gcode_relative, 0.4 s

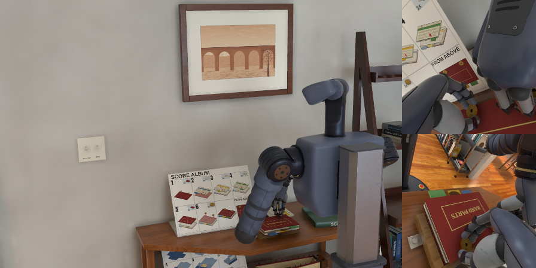R 499 -9 70, -1 0 -100, -61 79 1, 18, tips 15 30 124, 24 62 125, 6 63 125, -10 42 57, -22 41 51. L 495 100 70, 0 -1 -100, -96 -27 0, 17, tips 15 -30 124, 24 -62 125, 6 -63 125, -10 -41 57, -22 -41 51. Base. Camera -1315 901 886, 94 -27 -20, -28 -96 -3

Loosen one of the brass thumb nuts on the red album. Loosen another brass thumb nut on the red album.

T1 G91 G1 X0.0 Y0.0 Z0.0 A0.2 B-0.2 C0.4 S15.7
T1 M100 (thumb) -0.6 -12.5 3.2
T1 M100 (index) 1.0 6.6 1.6
T1 M100 (middle) 0.1 4.8 2.0
T1 M100 (ring) -0.4 1.1 -1.1
T2 G91 G1 X0.0 Y0.0 Z0.0 A0.0 B0.0 C0.4 S15.0
T2 M100 (thumb) -1.7 11.6 3.1
T2 M100 (index) 1.5 -5.8 1.1
T2 M100 (middle) 0.5 -6.7 2.0
T2 M100 (ring) -0.9 -0.7 -0.6
